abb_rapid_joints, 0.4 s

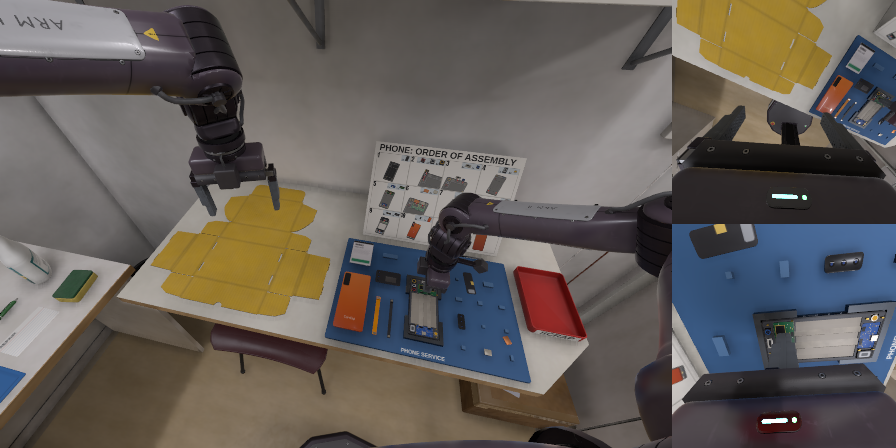R joints 84 51 -117 86 -58 -2 57, 477 -311 30, 1 0 -100, -94 35 -1, 0. L joints 132 15 -132 87 -64 42 156, 534 113 339, 0 0 -100, 0 -100 0, 110. Torso joints 853. Base. Camera 128 -9 704, 67 -9 -73, -13 -99 0
T_ROB_R: MoveAbsJ [84.0,50.5,-116.8,86.5,-58.2,-2.3,56.6], vmax, fine, tool0;
T_ROB_R: g_MoveTo 0.0;
T_ROB_L: MoveAbsJ [132.5,15.0,-131.6,87.0,-64.1,42.1,156.5], vmax, fine, tool0;
T_ROB_L: g_MoveTo 110.0;
Set_torso [853.1];
Set_base [0.0,0.0,0.0];

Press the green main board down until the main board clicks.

T_ROB_R: MoveAbsJ [85.8,55.4,-114.9,92.7,-61.8,-3.8,63.1], vmax, fine, tool0;
T_ROB_R: g_MoveTo 24.0;
T_ROB_L: MoveAbsJ [133.2,15.6,-131.1,88.3,-64.4,41.8,157.0], vmax, fine, tool0;
Set_base [0.3,0.1,0.1];
